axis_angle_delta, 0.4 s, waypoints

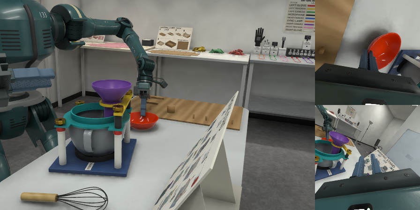R 568 -218 307, 24 97 -1, 69 -16 71, 20. L 334 362 37, 26 -35 -90, 52 -73 44, 3. Base. Camera 1096 -540 439, -58 76 -29, 79 62 4

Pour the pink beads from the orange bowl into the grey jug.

right position: 0.1 0.0 0.0; rotation: 0.74 -0.07 -0.66 0.7
left position: 0.1 0.0 -0.1; rotation: 0.87 0.49 0.05 0.6; gripper: 1.8
base: 0.0 0.0 0.0
